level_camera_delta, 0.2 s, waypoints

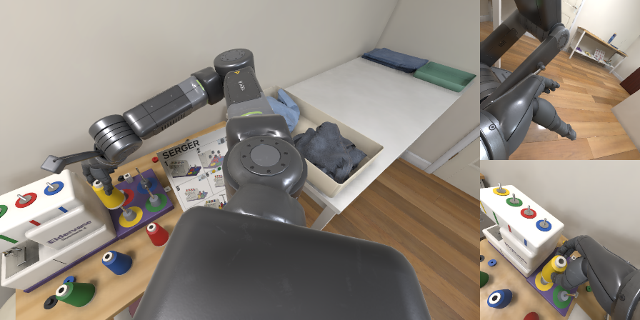R -366 444 285, -16 96 -24, -82 0 58, 33, tips 15 23 124, 24 71 125, 5 71 125, -10 42 56, -22 41 51. L 4 881 -423, 65 47 -60, -68 3 -73, 96, tips 15 12 123, 21 -106 124, 4 -106 125, -13 -107 122, -28 -104 102. Base. Head -77 49. Camera 1420, 1 75 66, 100 -2 0

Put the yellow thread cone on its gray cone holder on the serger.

R500558500499499501486t502530490i498484496m501485495r500500500l500500500 L500500500500499501500 B500500500 E501500
